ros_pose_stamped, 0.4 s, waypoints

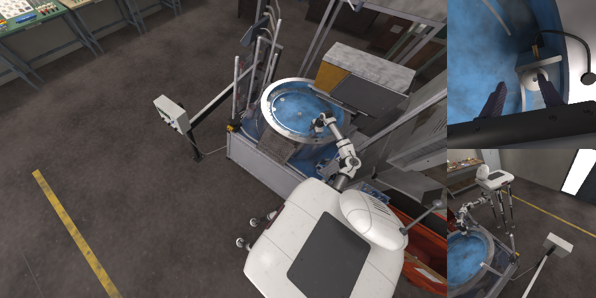R 820 313 105, 2 1 -100, -71 -71 -2, 55. Base. Camera -214 325 1235, 34 33 -88, 68 -73 -1
pose: {position: {x: 0.8200, y: 0.3131, z: 0.1046}, orientation: {x: -0.924, y: 0.383, z: -0.006, w: 0.007}}
gripper: {position: 0.0545}
base: {forward: 0.0000, left: 0.0000, turn_left: 0.000}

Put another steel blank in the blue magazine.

pose: {position: {x: 0.8052, y: 0.2977, z: 0.1071}, orientation: {x: -0.924, y: 0.383, z: -0.008, w: 0.009}}
base: {forward: -0.0002, left: 0.0001, turn_left: 0.000}
